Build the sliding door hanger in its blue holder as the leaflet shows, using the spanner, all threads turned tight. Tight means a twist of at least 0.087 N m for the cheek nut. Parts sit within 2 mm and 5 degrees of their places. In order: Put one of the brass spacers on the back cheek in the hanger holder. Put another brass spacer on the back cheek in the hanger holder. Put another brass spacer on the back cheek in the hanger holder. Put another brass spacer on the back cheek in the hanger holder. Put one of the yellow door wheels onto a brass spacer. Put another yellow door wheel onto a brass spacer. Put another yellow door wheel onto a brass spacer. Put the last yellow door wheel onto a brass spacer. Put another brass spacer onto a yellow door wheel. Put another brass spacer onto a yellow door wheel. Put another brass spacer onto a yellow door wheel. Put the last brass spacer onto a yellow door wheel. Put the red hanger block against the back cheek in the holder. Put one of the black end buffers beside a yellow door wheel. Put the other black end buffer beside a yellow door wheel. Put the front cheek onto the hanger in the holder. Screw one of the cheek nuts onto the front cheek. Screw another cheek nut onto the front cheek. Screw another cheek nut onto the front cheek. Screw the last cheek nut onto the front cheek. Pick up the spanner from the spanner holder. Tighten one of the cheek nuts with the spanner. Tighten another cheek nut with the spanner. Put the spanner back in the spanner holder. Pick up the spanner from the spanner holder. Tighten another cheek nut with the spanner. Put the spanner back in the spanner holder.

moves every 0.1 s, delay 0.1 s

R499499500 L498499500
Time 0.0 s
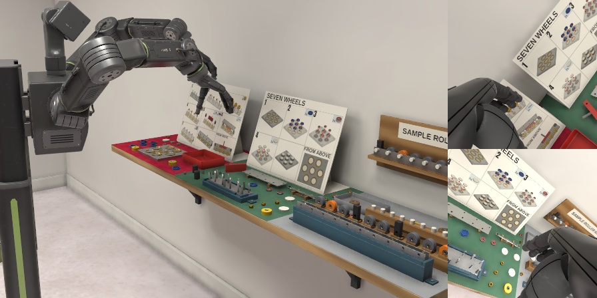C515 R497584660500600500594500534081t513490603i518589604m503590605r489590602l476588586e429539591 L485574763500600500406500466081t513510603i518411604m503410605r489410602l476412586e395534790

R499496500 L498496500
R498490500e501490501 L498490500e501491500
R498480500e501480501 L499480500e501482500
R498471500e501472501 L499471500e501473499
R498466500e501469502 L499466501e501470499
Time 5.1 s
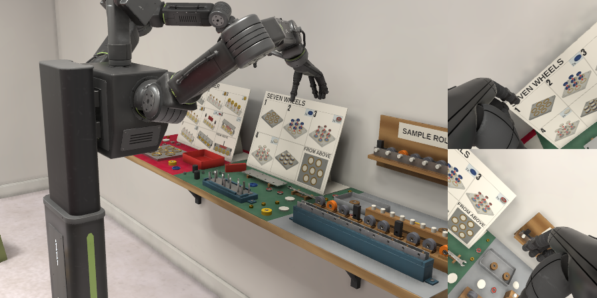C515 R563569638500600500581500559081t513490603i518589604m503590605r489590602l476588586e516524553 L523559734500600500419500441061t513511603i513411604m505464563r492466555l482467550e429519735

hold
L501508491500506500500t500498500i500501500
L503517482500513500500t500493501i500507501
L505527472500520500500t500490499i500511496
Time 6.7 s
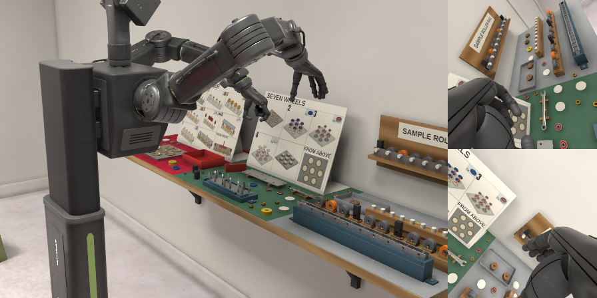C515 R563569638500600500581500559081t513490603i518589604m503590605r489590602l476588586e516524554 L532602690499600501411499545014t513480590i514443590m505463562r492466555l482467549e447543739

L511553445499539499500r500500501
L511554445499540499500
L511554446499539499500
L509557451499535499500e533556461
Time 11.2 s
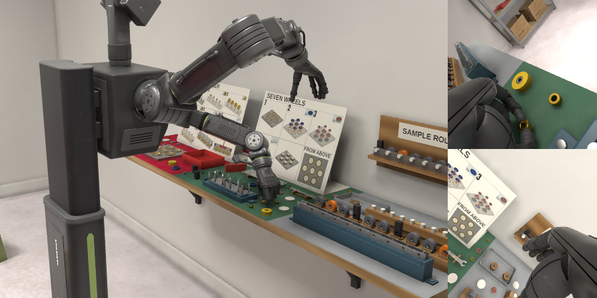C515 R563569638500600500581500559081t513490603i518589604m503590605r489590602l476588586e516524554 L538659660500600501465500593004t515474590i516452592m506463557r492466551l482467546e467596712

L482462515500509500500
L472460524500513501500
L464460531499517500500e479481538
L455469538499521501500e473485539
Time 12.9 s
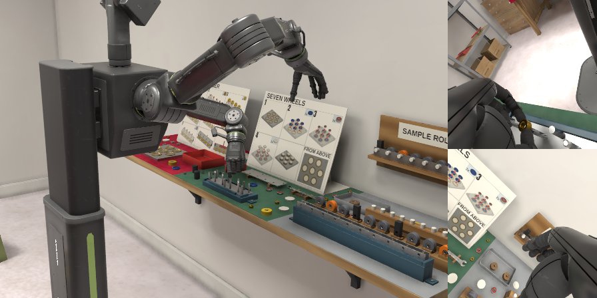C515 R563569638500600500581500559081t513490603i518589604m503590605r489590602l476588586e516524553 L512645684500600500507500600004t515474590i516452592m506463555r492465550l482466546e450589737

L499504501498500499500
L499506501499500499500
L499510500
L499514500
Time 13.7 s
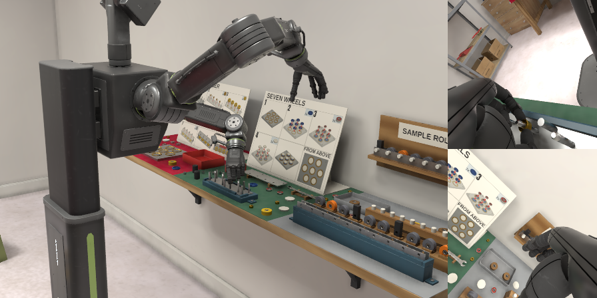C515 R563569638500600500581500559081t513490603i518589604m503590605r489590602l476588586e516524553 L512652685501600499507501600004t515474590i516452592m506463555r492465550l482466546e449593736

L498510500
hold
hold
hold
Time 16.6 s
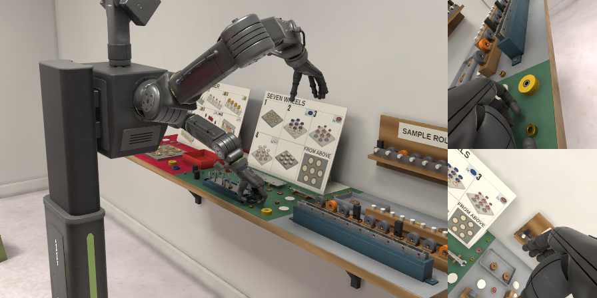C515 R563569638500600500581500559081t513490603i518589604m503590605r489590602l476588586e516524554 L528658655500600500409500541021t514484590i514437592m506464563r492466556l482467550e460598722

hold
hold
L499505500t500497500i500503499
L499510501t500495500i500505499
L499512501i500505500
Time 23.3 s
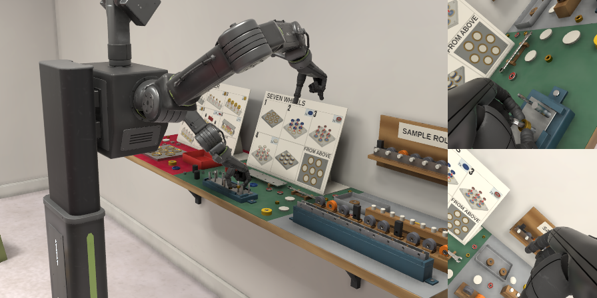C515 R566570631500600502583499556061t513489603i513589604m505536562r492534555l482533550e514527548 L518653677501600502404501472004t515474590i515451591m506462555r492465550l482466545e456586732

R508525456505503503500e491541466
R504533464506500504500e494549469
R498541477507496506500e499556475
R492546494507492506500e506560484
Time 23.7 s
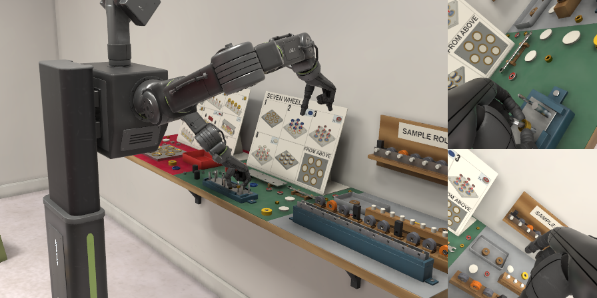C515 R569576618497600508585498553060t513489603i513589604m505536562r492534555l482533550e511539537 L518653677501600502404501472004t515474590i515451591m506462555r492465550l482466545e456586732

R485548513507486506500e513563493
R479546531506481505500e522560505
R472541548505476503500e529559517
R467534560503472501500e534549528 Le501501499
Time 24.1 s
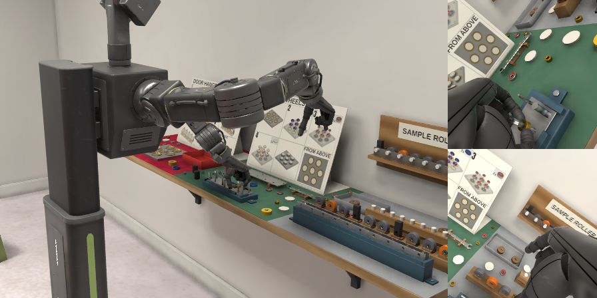C515 R566590618490598515579499562060t513489603i513589604m505536562r492534555l482533550e513557533 L518653677501600502404501472004t515474590i515451591m506462555r492465550l482466545e456586732

R462527566501470498500e536540534
R459519567499468495500e537524540
R457513564497468492500e536513545
R459508557496470490500e532502543
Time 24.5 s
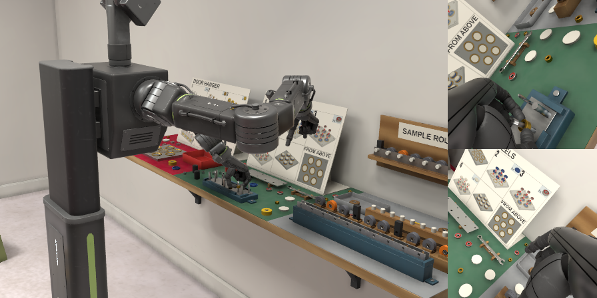C515 R557600636485598514557497582060t513489603i513589604m505536562r492534555l482533550e523570542 L518653677501600502404501472004t515474590i515451591m506463555r492465550l482466545e456587732

R463505547495473489500e527495539
R468504538495476489500e522492535
R474502529495480490500e518489531
R480502521496485492500e513490525
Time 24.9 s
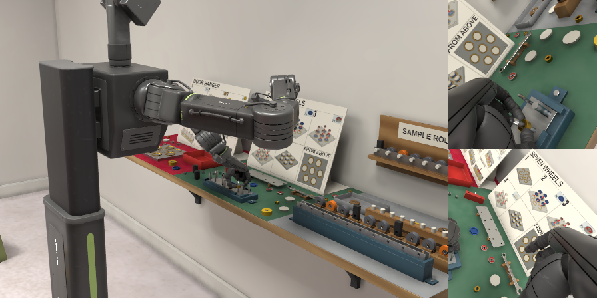C515 R546603652493600505530497595060t513489603i513589604m505536562r492534555l482533550e532570554 L518653677501600502404501472004t515474590i515451591m506463555r492465550l482466545e456587732

R487501513497490495500e509491516
R492500507
hold
hold
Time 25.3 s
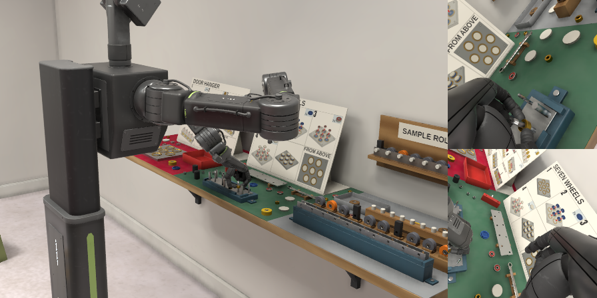C515 R541604658499600500516500599060t513489603i513589604m505536562r492534555l482533550e536567560 L518653677501600502404501472004t515474590i515451591m506463555r492465550l482466545e456587732

hold
hold
R498499500500500499500
Rt500502501i500494502 Lt500498500
R500505501500496499500t500507501i500489497 L499499501t500499500i500501499
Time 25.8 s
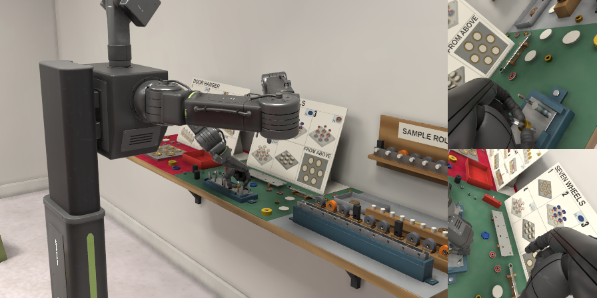C515 R541604658500600500516500599060t513489603i513589604m505536562r492534555l482533550e536567560 L518653677501600502404501472004t515474590i515451591m506463555r492465550l482466545e456587732

R501514502500490500500t500510499i500485491 L499498501t500501500i500499500
R504525504500483500500t500512494i500488487
R505534506500477500500i500491490 L499498500t500502500i500498500
R507543508500471500500i501491495 L499495500t500503500i500498500
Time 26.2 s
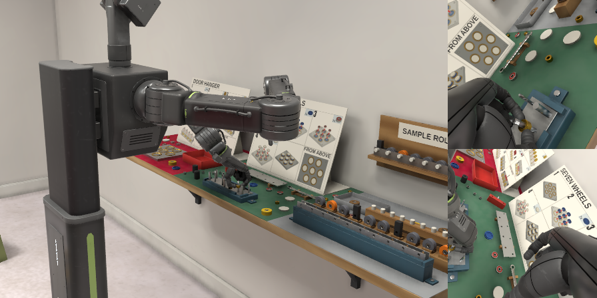C515 R542607658500600500508500600043t512498602i513572596m505536562r492534555l482533550e536568561 L518652677501600502404501472006t515475591i515450591m506463555r492465550l482466545e456587732

R508551509500466500500i500497498 L498490500t499505500i499495500
R509557509500462499500t499496490i500497499 L495481504t499502500i499495500m500501503r500500502l500500501e500479506
R510560510500460499500t499500488i500498500 L491473510i499496500m500500505l500500503e500463509
R509560510500461499500t500508491 L480471523t500499500e490453518
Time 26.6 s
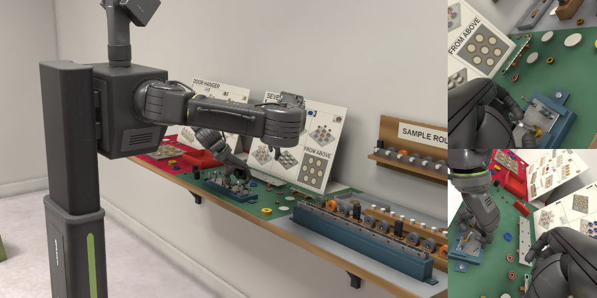C515 R545621661499600499475500597032t513506599i513565591m505536562r492534555l482533550e538574566 L517650677501600502404502472013t514479591i515446591m506463556r492465550l482466545e456585733

R508560509500463499500t500507497 L469474536t500499500i500499500m500500504r499500502l500500502e473456529
R506558508501469499500t500509499i501490497m500500499r500500499l500500499 L458479547499499501500l500500501e454465538
R504554506501475499500t500500499i500499500m500501500r499500500l500500501 L452482554r500500502l500500501e440474540
R503549504501483499500t500502498 L449484556l500500501e429482539
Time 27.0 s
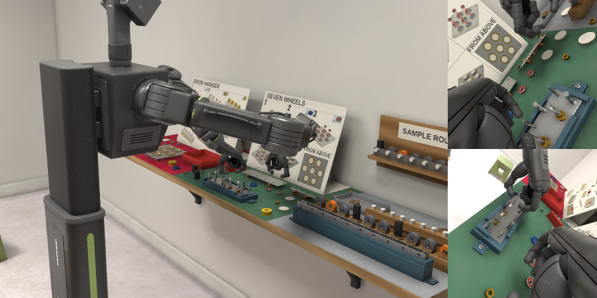C515 R548640663500600499440501580022t513513592i514561591m505536562r492534555l482533550e540583578 L511642686502600502404502472012t514478591i514444591m506463562r491465553l482466548e451572741

R501543502500490499500i499505501m500500501r500500501l500500501 L448485557500499501500r500500502
R500535501500495499500 L448486557500499501500
R500527500 L448486558
R499517500 L448486558500498501500r500501501
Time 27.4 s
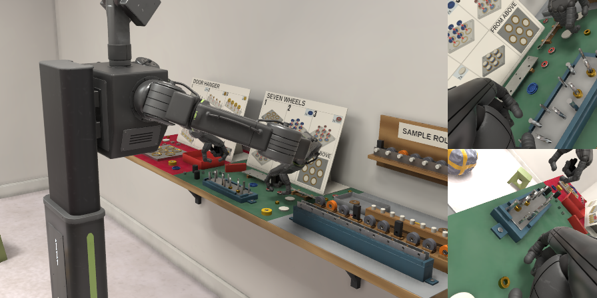C515 R549654664500600500429500570021t513515590i514562591m505537563r492534556l482533550e539590585 L496637704501600501404501471012t514478591i514444591m506463562r492465555l481466549e428567752

R499509499 L448486558e405489505
L448485557e406493495
L449486557499499500500e406501486
L449486557499499500500
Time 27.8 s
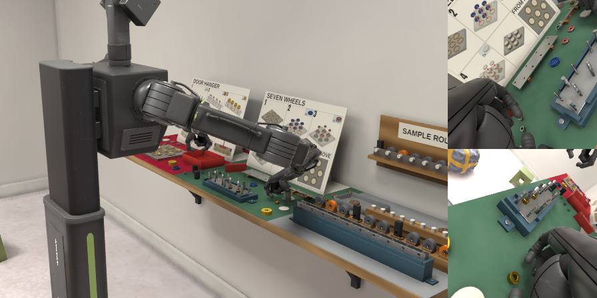C515 R549659665500600500428501569021t513516590i514563591m505537563r492534556l482533550e539592586 L481633722501600501405501470012t514478591i514444591m506463562r492466556l481466549e400564756

L449486557
L449486557
L449486556500499501500
L453486553
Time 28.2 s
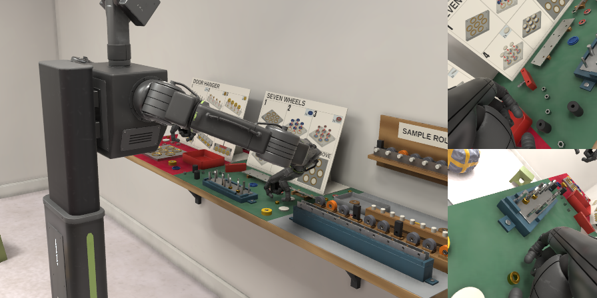C515 R549659665501600500428501570021t513516590i514563591m505537563r492534556l482533550e539592586 L466629740501600500405501469012t514478591i514444591m506463562r492466556l481466549e372567749

L457487548500499501500
L462488542500499500500
L467490537
L476493526
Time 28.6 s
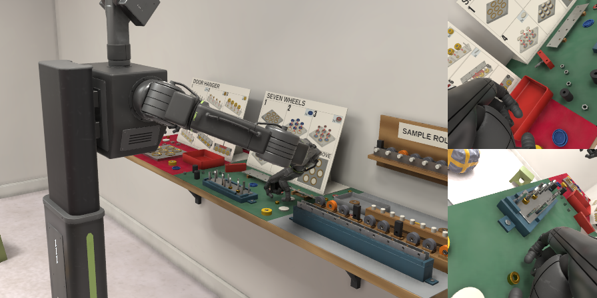C515 R549659665501600500428501570021t513516590i514563591m505537563r492534556l482533550e539592586 L453625755500600499405500468012t514478591i514444591m506463562r492466556l481466549e357571739

L485495515
hold
hold
L499499500
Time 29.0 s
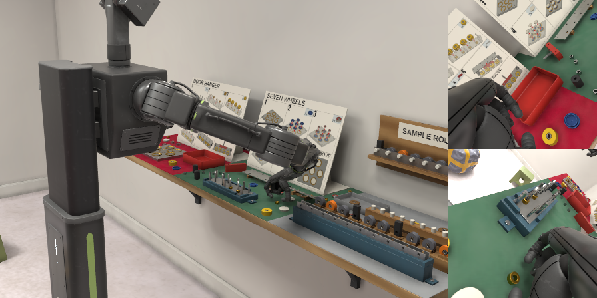C515 R549659665501600500428501570021t513516590i514563591m505537563r492534556l482533550e539592586 L447624762501600499405500468012t514478591i514444591m506463562r492466556l481466549e353572736

hold
hold
hold
L500500499
R500499498 L501500498
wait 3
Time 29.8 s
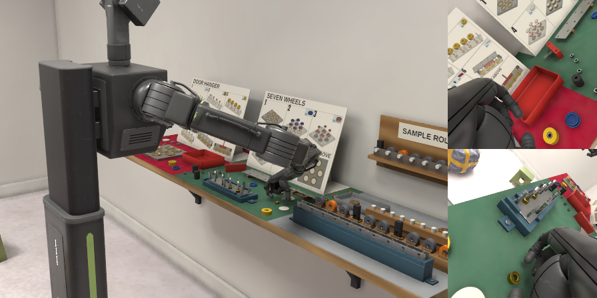C515 R549658664501600500428501570021t513516590i514563591m505537563r492534556l482533550e539592586 L447624762500600500405500468012t514478591i514444591m506463562r492466556l481466549e353572736

hold
R499505500t501504500i501496500
R499510500t501505500i501495500
R499511500
R499509499i500495500
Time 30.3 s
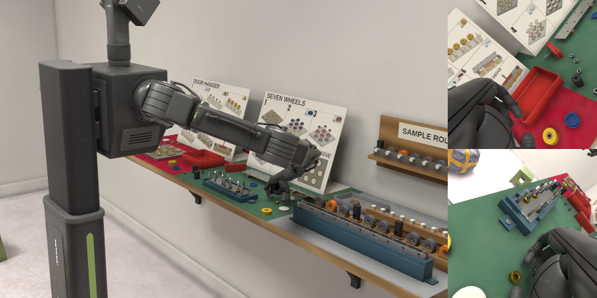C515 R549660665501600500428501570017t514518590i514560591m505537563r492534556l482533550e539593586 L447624762500600500405500468012t514478591i514444591m506463562r492466556l481466549e353572736

R499505499t500502500i500495500
Rt500502500i500495500
Rt501503500i501495500
Rt501503500i501495500
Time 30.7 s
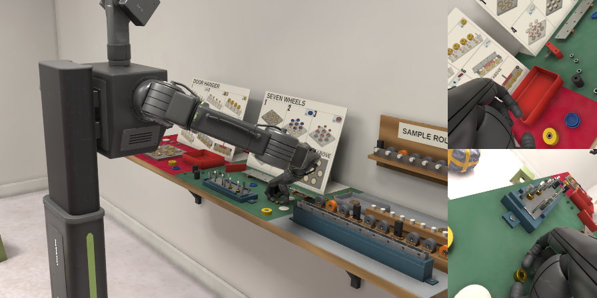C515 R549662665501600500428501570011t514522590i515554591m505536563r492534556l482533550e538594587 L447624762500600500405500468012t514478591i514444591m506463562r492466556l481466549e353572736

Rt500503500i500495500
Rt500504500i500496500
R500500499i500496501
Rt500500499i500499499m500500499r500500499l500500499
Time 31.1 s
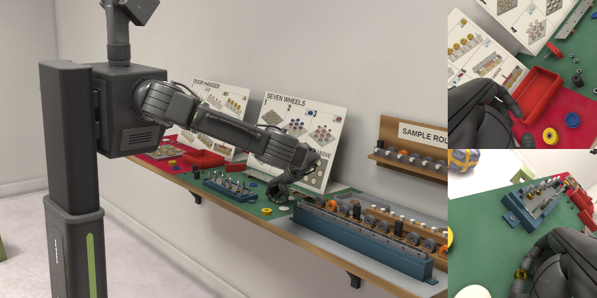C515 R548662665501600500428501570005t514525591i515549591m505536563r492534556l482533550e538594587 L447624762500600499405500468012t514478591i514444591m506463562r492466556l481466549e353572736

Rt500502498i500498498m500500498r500500497l500500498
Rm500500497
Rt501504499i501497499m500500497l501500498
Rm500500497r500500498l501500498
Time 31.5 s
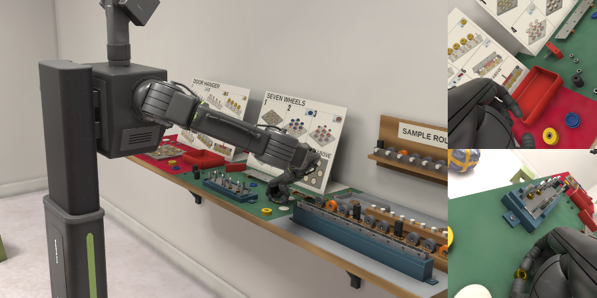C515 R549662665501600500428501570004t514526590i515549591m505536561r492534554l482533549e538594587 L447624762500600499405500468012t514478591i514444591m506463562r492466556l481466549e353572736

R500497499m500500497r500500498
R500493499r500500498l500500498
R500487499t500503499m500501498r500501498
R499479499
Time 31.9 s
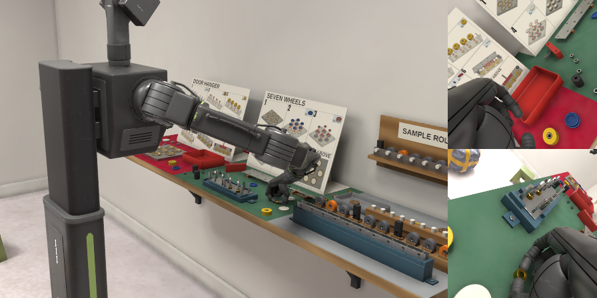C515 R549662665501600500428501570004t515526590i516549591m505536557r492534551l482533547e538594587 L447624762500600499405500468012t514478591i514444591m506463562r492466556l481466549e353572736

R496472501500499501500
R491466504500497501500
R480466511500493501500e505485505
R468472520500489500500
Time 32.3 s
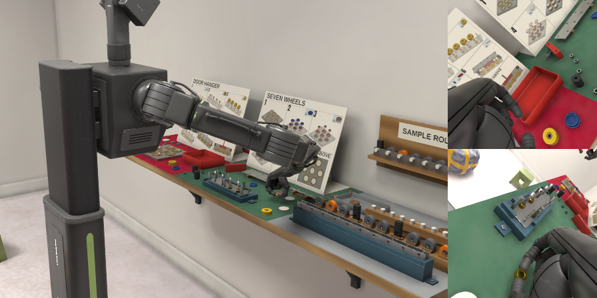C515 R548654665500600500428500569005t515526590i516549591m505537556r492534550l482533546e539591586 L447624762500600500405500468012t514478591i514444591m506463562r492466556l481466549e353572736

R455480528500485500500
R445486534500482500500
R440488538500480500500
R437490539500479500500e497500548
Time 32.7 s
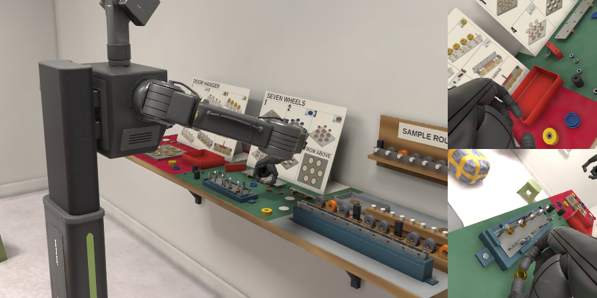C515 R537647673501600500419501559005t515526590i516549591m505537556r492534550l482533546e540588591 L447624762500600500405500468012t514478591i514444591m506463562r492466556l481466549e353572736

R438491539500480500500
R439491538500480500500
R444493534500482500500
R451495529500484500500
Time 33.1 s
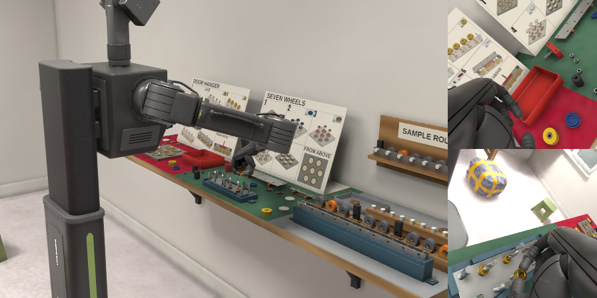C515 R518644685501600499408501540005t515526590i516549591m505537556r492534550l482533546e539589606 L447624762500600500405500468012t514478591i514444591m506463562r492466556l481466549e353572736

R462500522501488501500
R475506514501492501500
R486508507
R494507503500498500500
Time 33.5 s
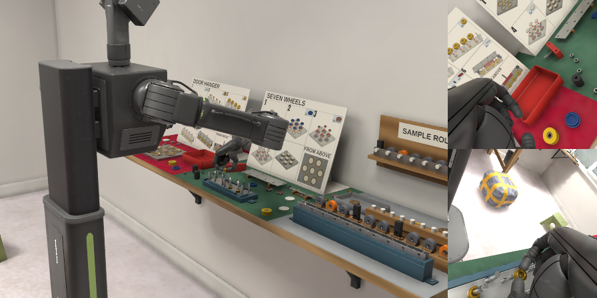C515 R505644694501600499403501526005t515526590i516549591m505537556r492534550l482533546e536590618 L447624763500600499405500468012t514478591i514444591m506463562r492466556l481466549e353572736

hold
R499501499
hold
R499499498501500500500
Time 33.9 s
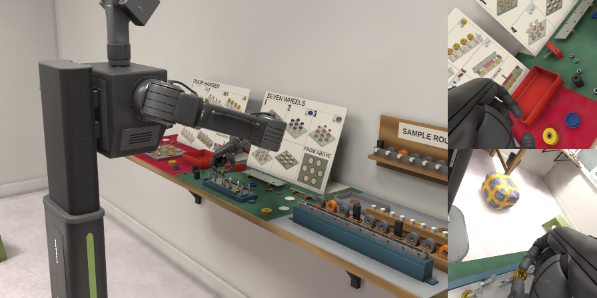C515 R504646695501600499403501524005t515526590i516549591m505537556r492534550l482533546e535591620 L447624762500600499405500468012t514478591i514444591m506463562r492466556l481466549e353572736

R500499499
R500500499
R500501499502500500500
R500503499
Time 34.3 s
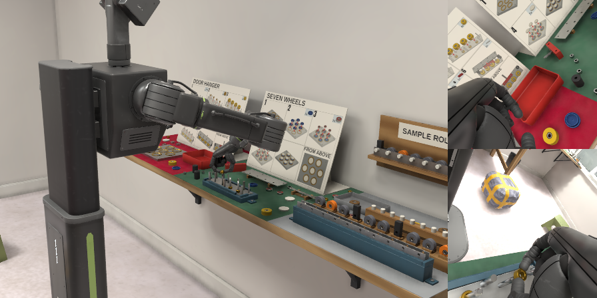C515 R504646695501600500403501524005t515526590i516549591m505537556r492534550l482533546e535591619 L447624762500600499405500468012t514478591i514444591m506463562r492466556l481466549e353572736

R500504499502500500500
R500508499
R500512499
R500516498e497505502
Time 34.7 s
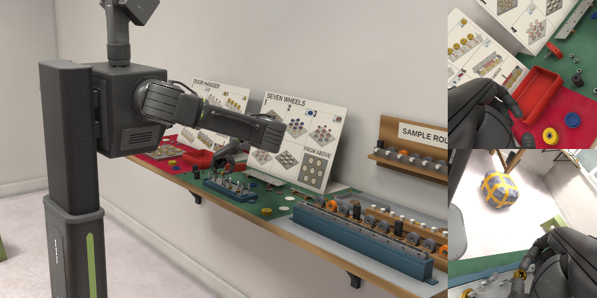C515 R504648695501600502403500524005t515526590i516549591m505537556r492534550l482533546e535592619 L447624762500600499405500468012t514478591i514444591m506463562r492466556l481466549e353572736

R500517498
R500517498
R500515498
R500512499
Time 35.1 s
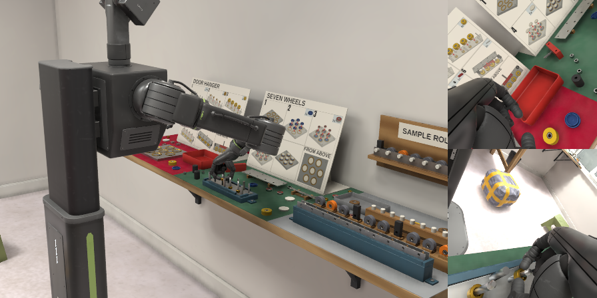C515 R504653695500600502403500524005t515526590i516549591m505537556r492534550l482533546e534594619 L447624762500600499405500468012t514478591i514444591m506463562r492466556l481466549e353571736

hold
hold
hold
hold
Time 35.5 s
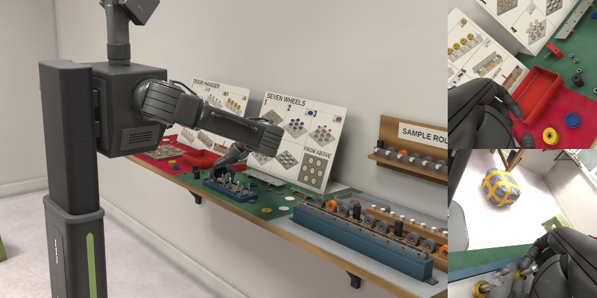C515 R504655695500600502403500524005t515526590i516549591m505537556r492534550l482533546e533596619 L447624762500600499405500468012t514478591i514444591m506463562r492466556l481466549e353571736

hold
Rt501501499i500498499
Rt499500500i500499500
R500498499t500499500i500501500
R500497499t500498500i500502500
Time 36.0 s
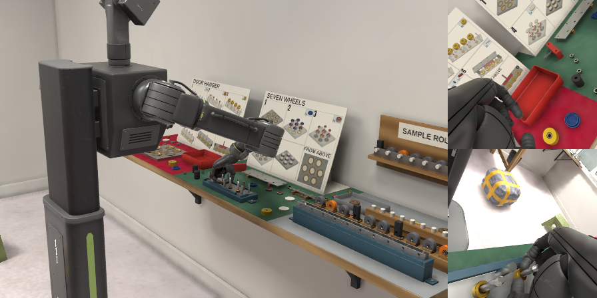C515 R504655695501600502403500524005t515525590i516549592m505537556r492534550l482533546e533596619 L447624762500600499405500468012t514478591i514444591m506463562r492466556l481466549e353571736

R500493499t500497500i500503500
R500487498t500497500i500503500
R501476498t499492501i499510500m500499502r500500502l500500501
R505467497500502500500t499493500i498511500m500499504r500500503l500500502
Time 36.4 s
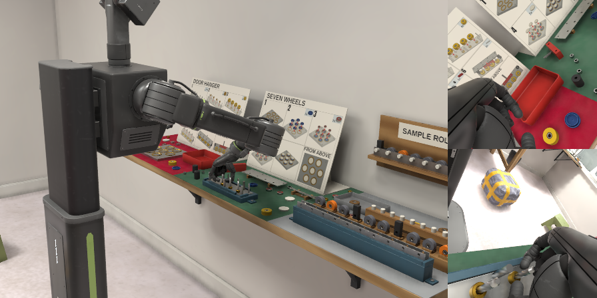C515 R504653695501600502403500524010t515522590i516553592m505537556r492534550l482533546e533595619 L447624762500600499405500468012t514478591i514444591m506463562r492466556l481466549e353571736

R522468493500510500500m500500505l500500503
R540476489500518500500m500500504e514485475
R557488484500525500500r500500502e514489466
R568499482500529500500l500500501e512493463
